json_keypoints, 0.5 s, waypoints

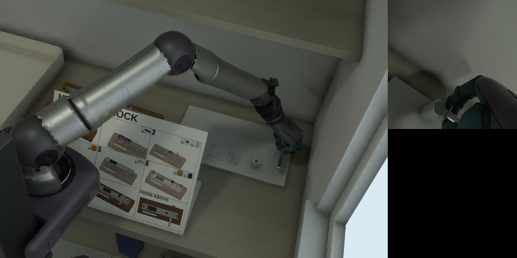R 609 -437 858, 0 0 -100, 18 -98 0, 10, tips 15 34 124, 25 59 125, 7 59 125, -10 41 61, -21 40 55. Base. Camera -408 -542 1938, 63 26 -73, 46 -88 9
{"arm": {"points": [609.6, -437.0, 977.7, 606.8, -422.2, 857.7, 612.2, -451.7, 857.7], "thumb": [15.1, 33.8, 123.9], "index": [24.6, 58.9, 125.3], "middle": [7.5, 58.6, 125.2], "ring": [-9.8, 40.6, 61.5], "little": [-20.9, 39.9, 55.1]}, "base": [0.0, 0.0, 0.000]}

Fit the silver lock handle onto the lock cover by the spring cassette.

{"arm": {"points": [561.1, -383.6, 1043.3, 559.3, -373.7, 923.3, 562.9, -393.4, 923.3], "thumb": [19.0, 65.1, 109.4], "index": [21.0, 43.4, 119.2], "middle": [5.4, 43.0, 117.2], "ring": [-9.8, 41.4, 57.5], "little": [-21.2, 40.6, 52.3]}, "base": [-0.3, 0.2, 0.001]}
